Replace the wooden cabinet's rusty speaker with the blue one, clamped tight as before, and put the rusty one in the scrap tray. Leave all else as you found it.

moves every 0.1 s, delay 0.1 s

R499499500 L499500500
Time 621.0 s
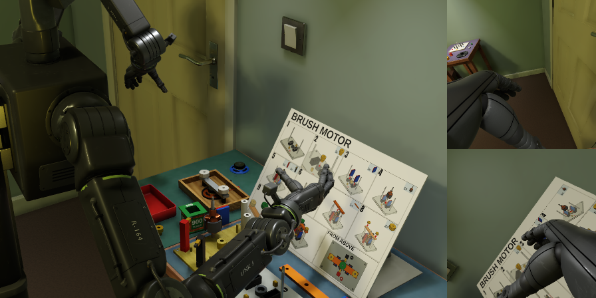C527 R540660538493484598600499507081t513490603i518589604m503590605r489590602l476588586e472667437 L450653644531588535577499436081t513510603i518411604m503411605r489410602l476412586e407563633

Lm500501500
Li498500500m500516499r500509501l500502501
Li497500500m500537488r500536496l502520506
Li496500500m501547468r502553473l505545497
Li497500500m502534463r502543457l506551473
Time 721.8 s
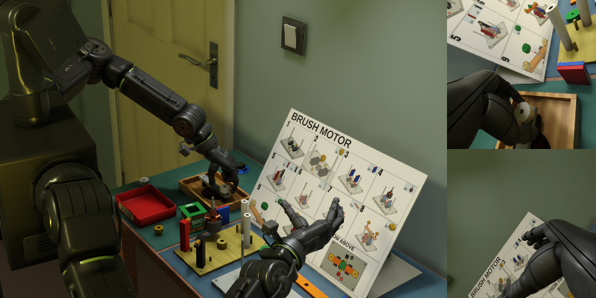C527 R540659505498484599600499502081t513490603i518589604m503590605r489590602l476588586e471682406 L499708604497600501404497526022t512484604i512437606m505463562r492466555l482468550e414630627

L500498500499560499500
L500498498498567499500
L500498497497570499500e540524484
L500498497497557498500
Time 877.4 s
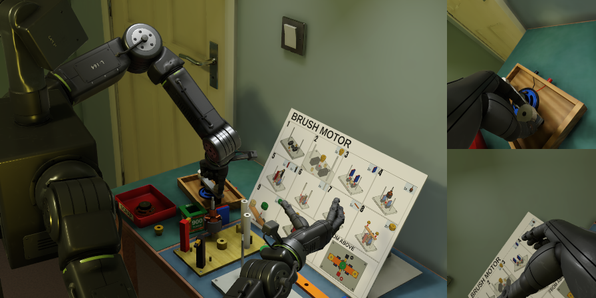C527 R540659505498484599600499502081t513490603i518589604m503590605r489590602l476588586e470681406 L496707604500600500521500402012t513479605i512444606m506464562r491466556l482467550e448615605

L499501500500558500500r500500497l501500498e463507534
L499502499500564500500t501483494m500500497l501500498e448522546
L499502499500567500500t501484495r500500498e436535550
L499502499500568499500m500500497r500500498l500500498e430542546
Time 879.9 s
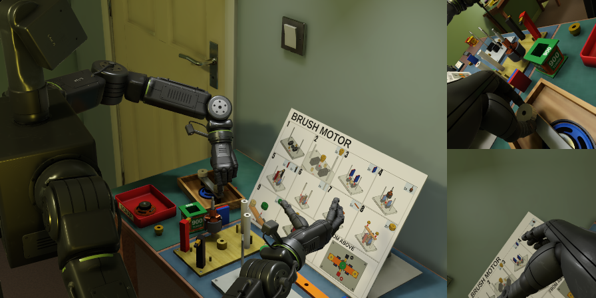C527 R540659505498484599600499502081t513490603i518589604m503590605r489590602l476588586e470681406 L496708604500600500484500599011t514477604i513445605m506463553r491464547l482465542e425643623

L499498500500492500500t500501500i500499500
L499499500500478500500t500502500i500499500
L498499500500462500500t500502500i500498500e473492511
L498499500500446500500t500505500i500495500m500500502r500500501l500500501
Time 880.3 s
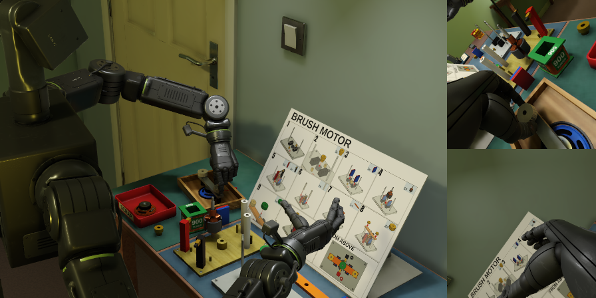C527 R540659505498484599600499502081t513490603i518589604m503590605r489590602l476588586e470681406 L496708604500600501471499596015t514480604i513442605m506463553r491464547l482465542e422642624

L498499500500436500500t499504500i500494500m500500505r500502505l501502504
Re502500501 L499499499500436499500i500495500m500501506r500501504l500501503e471474509
L499498498499441498500i500498500m500501506r501502503l500501503
L499498496498446498500m499500504r500500504e487486504
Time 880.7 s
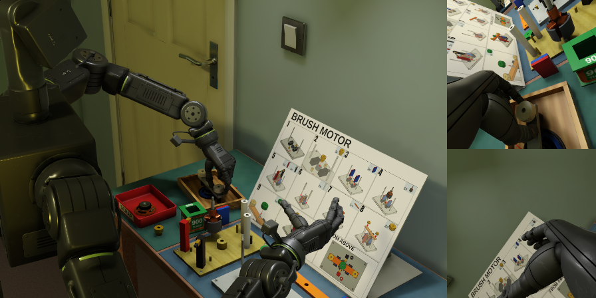C527 R540659505498484599600499502081t513490603i518589604m503590605r489590602l476588586e470681406 L496708605498600502418497557021t513484604i513436605m506463558r491466551l482466546e411637628

Re501503500 L498498496498446498500i500501500m499500503r500500504l501502503e490501502
L499499498499443498500
L501497500500438498500m500500501l501501502
L502497502501432497500r500500501
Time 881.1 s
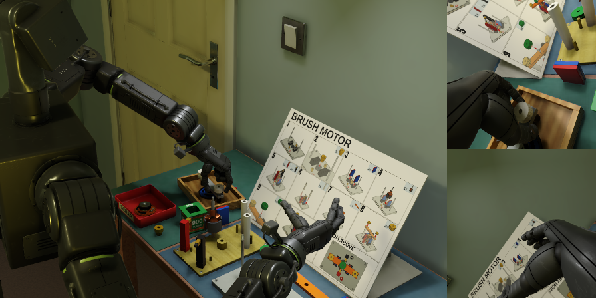C527 R540659505498484599600499502081t513490603i518589604m503590605r489590602l476588586e471681406 L495708603497600500400497501021t513484604i513437605m505464562r491466555l482468549e407635629

L503497501502427497500l500500501e533514492
L502498501502425498500e549505486
L501499498501425499500e567479478
L500499499501425500500e581450463
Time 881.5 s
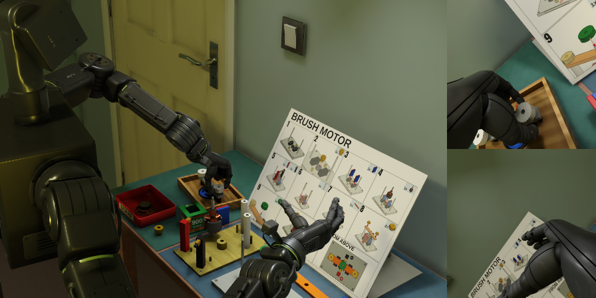C527 R540659505498484599600499502081t513490603i518589604m503590605r489590602l476588586e471681406 L495708604499600498429498430021t513484604i513437605m505464562r491466556l482468550e415639627

L499497501502424501500e584435450
L499495505504424501500e576439442
L499493505504438501500e556460450
L499494503503460500500e533478467
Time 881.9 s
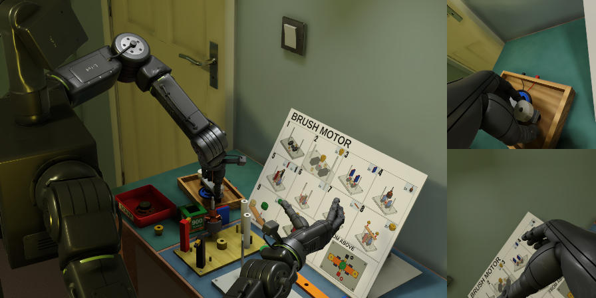C527 R540660505498484599600499501081t513490603i518589604m503590605r489590602l476588586e470682406 L495709603500600498502498400021t513484604i513437605m505464562r491466556l482468550e440624615

hold
hold
L499499501
hold
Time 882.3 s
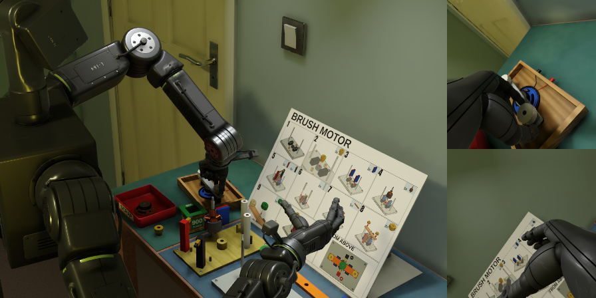C527 R540659505498484599600499502081t513490603i518589604m503590605r489590602l476588586e470681406 L495708604501600500527500404021t513484604i513437605m505464562r491466556l482468550e447618607

Lt500498500i500503500
Lt500496500i500505500
L499500501e503495495
L499500501500501500500t500497500i500504500e505494493
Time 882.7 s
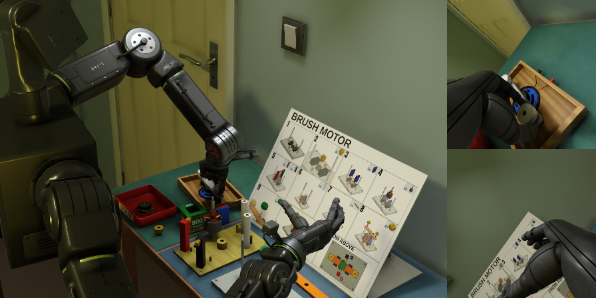C527 R540659505498484599600499502081t513490603i518589604m503590605r489590602l476588586e470681406 L496707604500600500527500404017t513481604i513440605m505464562r491466556l482468550e448618607

L499499501500502500500t500497500i500505500e504492493
L499499500500505500500
L499499500500511500500t500497500
L499500500500526500500i500504499
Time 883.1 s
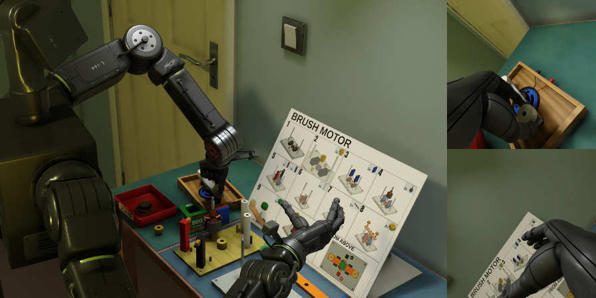C527 R540660505498484599600499502081t513490603i518589604m503590605r489590602l476588586e470681406 L496708604500600500524500403013t513479604i513443606m505464562r491466556l482468550e449615605

L499500501500542500500t500490498i501512497m500500498r500500498l500499499
L498501500500555500500t501483495i503518494m500500497l501500498e468502529
L498502499500563500500t501482494i503517494r500500497l501500498e452518543
L499502498500566500500t501480494i503518494m500500497l501500498e439533550
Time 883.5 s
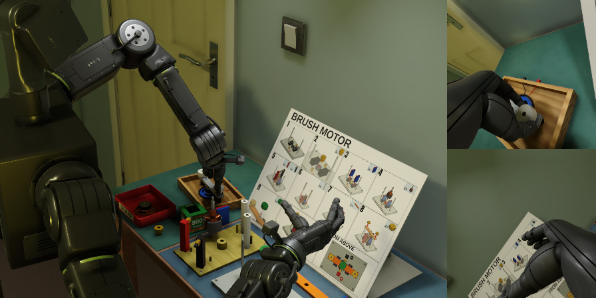C527 R540659505498484599600499502081t513490603i518589604m503590605r489590602l476588586e471681406 L496708604500600500479500402011t513478604i513446605m505464560r492466554l482467548e444613609

L499502499500567499500t501482494i503519493r500500498l501500498e431542548
L499501499500568499500t501483495m500500497r500500498l500500498e429542540
L498501500500568499500r500500498l500500498e435539529
L498502501500568499500e447528519
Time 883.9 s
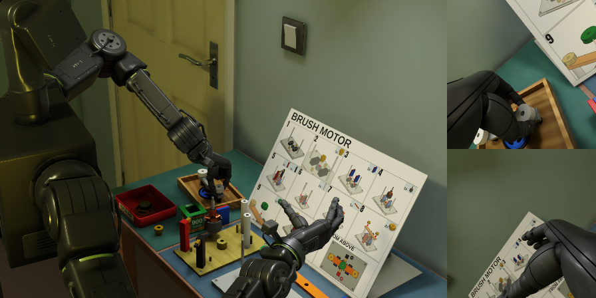C527 R540659505498484599600499502081t513490603i518589604m503590605r489590602l476588586e471681406 L496708604499600500418499442010t512476604i513445605m505464557r492466551l483467546e424624624

L498502501500566499500m500500498r500500498l500499498e466513510
L499501501499560499500e483502504
L500501501499553498500e492507502
Re500502500 L501501501499548498500m500499498r500499498l500499499e495521501
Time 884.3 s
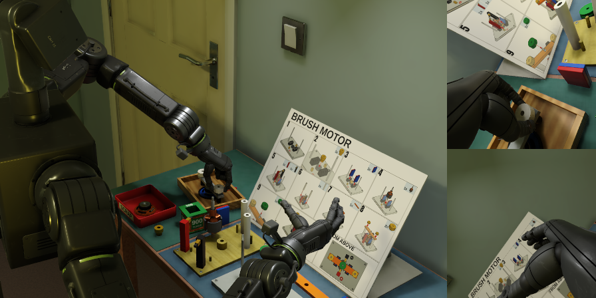C527 R540660505498484599600499502081t513490603i518589604m503590605r489590602l476588586e471681406 L495708603498600501401498510010t512476604i513444605m505464555r492466549l482466544e411630628

L501501501499548498500
L500501501498552499500
L500501500498559500500
L500501499497565500500
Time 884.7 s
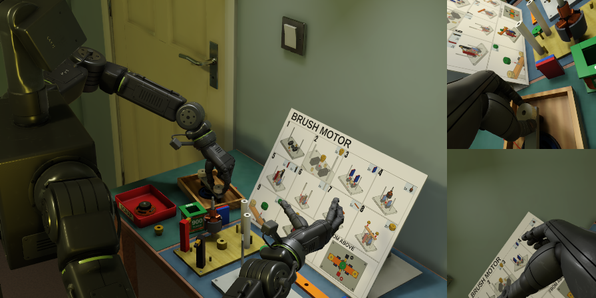C527 R540659505498484599600499502081t513490603i518589604m503590605r489590602l476588586e471682406 L496708604499600502420498560011t514477604i513445605m505463553r492466548l482466543e410636628

L500501499497568500500e547518483
L500501498497555499500
L500501499497535499500
hold
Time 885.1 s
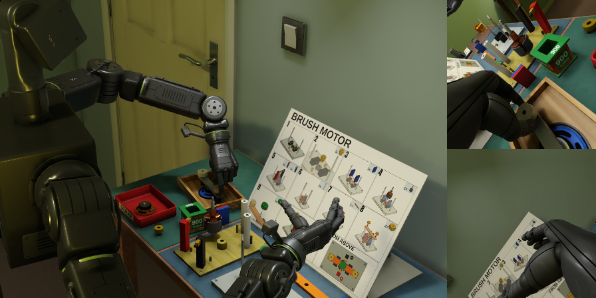C527 R540659505498484599600499502081t513490603i518589604m503590605r489590602l476588586e470681406 L496708604500600501475499597011t515477604i513445605m505463553r492466548l482466543e421642625

hold
Lt498482494r500499499l500499500
L500501499500500501500
hold
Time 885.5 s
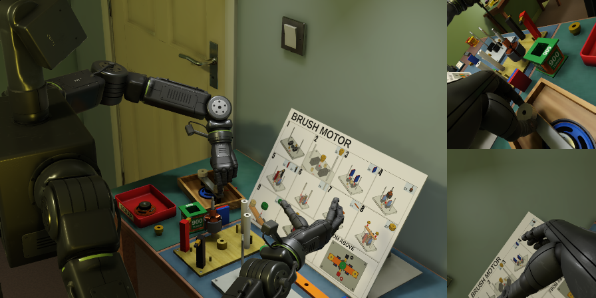C527 R540659505498484599600499502081t513490603i518589604m503590605r489590602l476588586e470681406 L496708604501600500484500599011t515477604i513445605m505463553r492465547l482465543e425643623

hold
L499499499t498487496i502514496r500499500
L499498500t499496499i500504499r500499500
L499498500500497500500t500501500i500499500r500501500
L499499500500492500500t500501500i500499500r500501500
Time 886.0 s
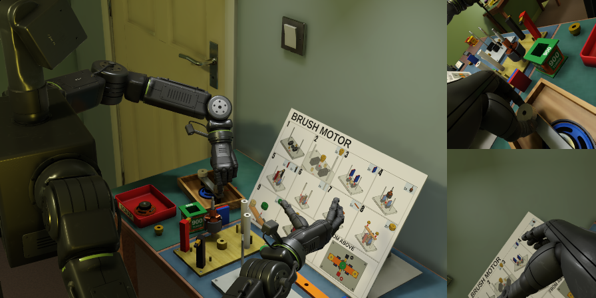C527 R540659505498484599600499502081t513490603i518589604m503590605r489590602l476588586e470681406 L496708604500600500484500599012t515478604i512444605m505463553r492464547l482465543e425643623

L499499499500478500500t500502500i500499500
L498499499500462500500t500502500i500498500e472490512
Re502501500 L498499500500446500500t499505500i500494500m500500502r500500501l500500501
L498499500500436500500m500500505r500500503l500502502
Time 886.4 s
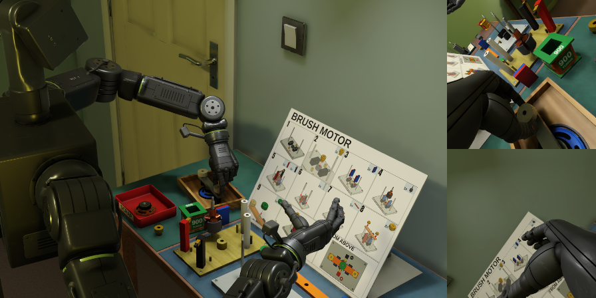C527 R540660505498484599600499502081t513490603i518589604m503590605r489590602l476588586e470681406 L496708604500600501459499591016t515480604i513442605m505463553r492465547l482465543e420642625

L498498500499437499500t498503500m500501506r499499504l501502505
L498499498499442498500m500501506r500501505l500501503e481477505
L499498497498447498500t499501500m500500504r500500503e486490504
L499498496498447498500m500500503l500500501
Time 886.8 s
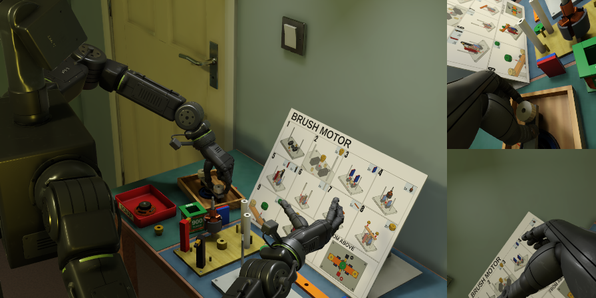C527 R540659505498484599600499502081t513490603i518589604m503590605r489590602l476588586e471681406 L495708604498600502411498545021t513484604i513437605m505464560r492465552l482466547e410634628

L500498498499444498500r500500502
L501498500500439498500l500500501
L502497501501432497500l500500501
L502497501501428497500l500500501
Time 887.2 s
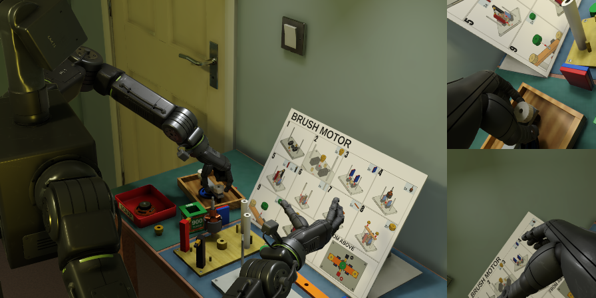C527 R540659505498484599600499502081t513490603i518589604m503590605r489590602l476588586e471681406 L495708603497600499401497485022t513484604i513437605m505464562r492465554l482467548e408636629

L502497501502425498500r500501501l501501502e546508487
L501499499501425499500e564483479
Re501499500 L500499499501425500500e581450464
L499498501502424500500e585435451
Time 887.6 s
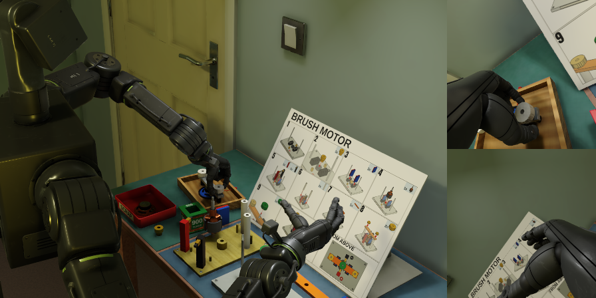C527 R540659505498484599600499502081t513490603i518589604m503590605r489590602l476588586e471681406 L496708603500600497443497418022t513484604i513437605m505464562r492466555l482467550e420639626

L499495505504424501500e578438442
L499493505504435501500e559458448
L499493503503458501500e535476465
L499495501502479500500
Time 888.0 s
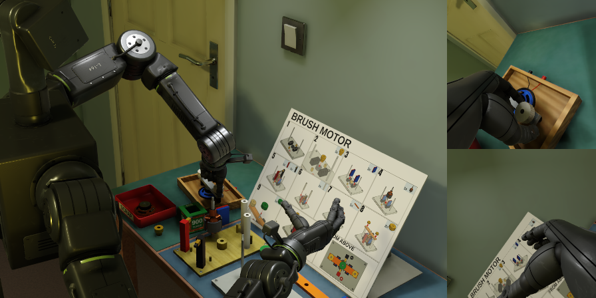C527 R540660505498484599600500501081t513490603i518589604m503590605r489590602l476588586e471681406 L496709603500600499509498400022t513485604i513437605m505464562r492466555l482468550e444621611

L499498501
hold
hold
L499500501t500498500i500503500
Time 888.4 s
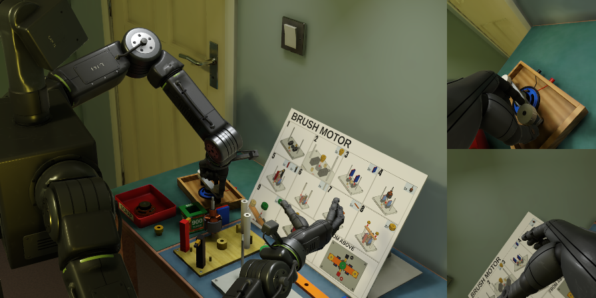C527 R540659505498484599600499502081t513490603i518589604m503590605r489590602l476588586e471681406 L496708604501600500527500404022t513485604i513437605m505464562r492466555l482468550e448618607

Lt500495500i500505500e502497497
Li500505500e504494494
L498499501500502500500t500496500i500505500
L498499500500505500500t500497500i500505500e502494496
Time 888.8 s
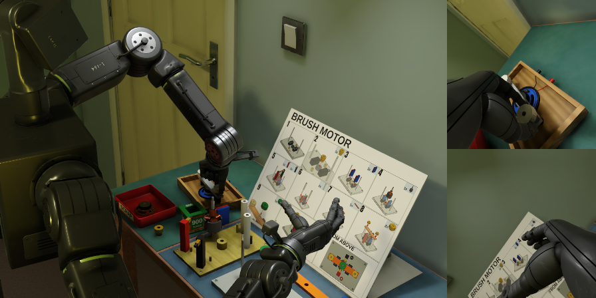C527 R540659505498484599600499502081t513490603i518589604m503590605r489590602l476588586e471681406 L496708604500600500527500404015t513480604i513441605m505464562r492466555l482468550e448617606

L499499500500510500500t500497500e499494499
L499500500500524500500t500496500i500501500
L499501500500540500500t500494499i501507498
L499501500499554501500t500488496i502515495m500500498r500500498l500500498e469501528
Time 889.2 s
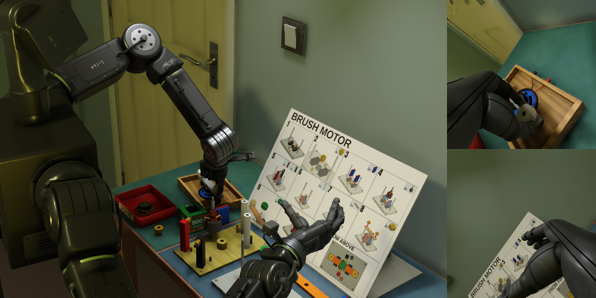C527 R540659505498484599600499502081t513490603i518589604m503590605r489590602l476588586e471681406 L496708604500600500511500401012t513478605i513443606m505464562r492466555l482468550e448615605

L499502499499562501500t501482494i503519493m500500497e453516542
L499502499499566500500r500500497l501500498e439531550
L499502499500568499500t501482495i504519494m500500497l501499498e430540549
L499501500500568498500t501483495i503519494r500500498e430542540
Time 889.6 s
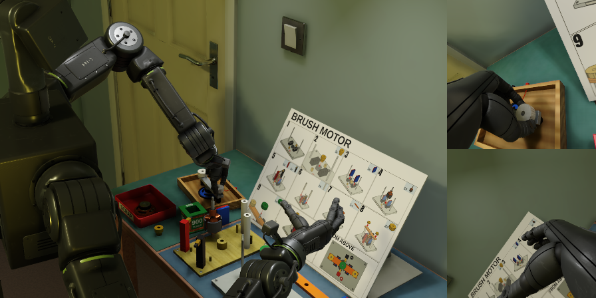C527 R540659505498484599600499502081t513490603i518589604m503590605r489590602l476588586e471681406 L496708604499600499455499411010t513477604i513445605m505464559r492466553l482468548e436617616

L499501500500568498500m500500497r500500498l500500498e435537530
L498501501500568499500e446528520
L498502501500567499500t503483495m500500497r500500498l500500498e464514511
L499501501500560499500e481505505
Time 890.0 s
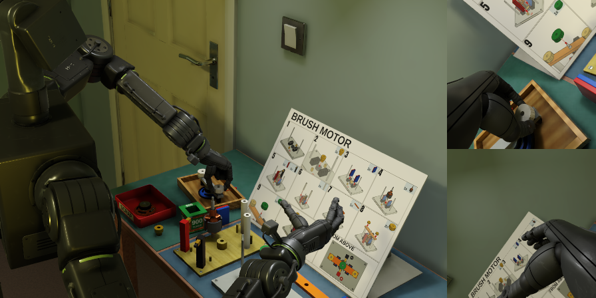C527 R540659505498484599600499502081t513490603i518589604m503590605r489590602l476588586e471681406 L496708603498600500406498466010t512476604i512445605m505464556r492466551l483467546e415629627

L500501501499553498500m500500498r500500498l500499498e491508502
Re501502500 L501501501499549498500e495520501
L501501501499548498500
L500501501499552499500m500499499r500499499l500499499
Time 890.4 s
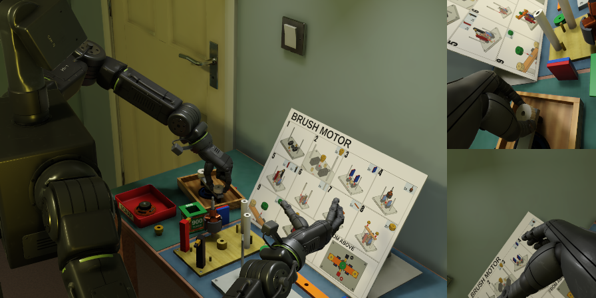C527 R540659505498484599600499502081t513490603i518589604m503590605r489590602l476588586e471681406 L496708604498600502406498534010t513477604i513445605m505464554r492467549l482466544e410631628

L500501500498558499500
L500501499498564500500
L500501499497567500500e544520484
L500501499497557500500t498484495i503518494r499499499
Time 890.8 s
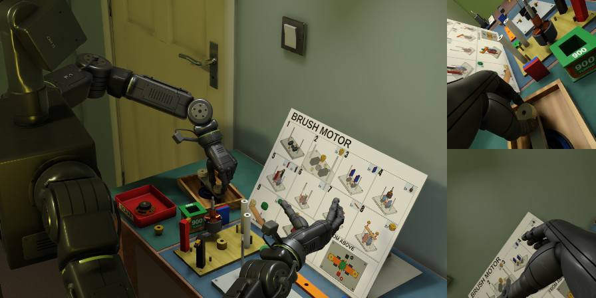C527 R540659505498484599600499502081t513490603i518589604m503590605r489590602l476588586e471681406 L496708604499600503445498583011t515477604i513445605m505463553r492466548l482465543e414640627

L500501499497538500500
hold
hold
hold
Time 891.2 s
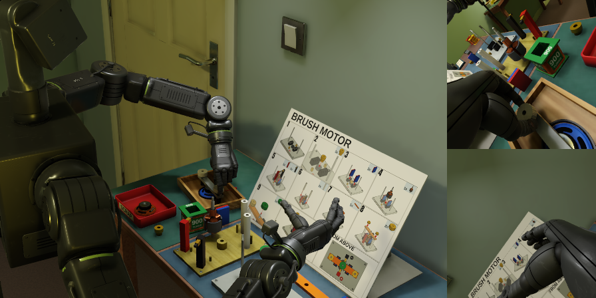C527 R540659505498484599600499502081t513490603i518589604m503590605r489590602l476588586e471681406 L496708604500600500483500599011t515477604i513445605m505463553r491465547l482465543e424643623

hold
L499500500t498488497i502514496r500499500
L499498500500499500500t499496499i501505499
L499498500500497500500t500501500i500499500r500501500
L499499500500492500500t500501500i500499500r500501500
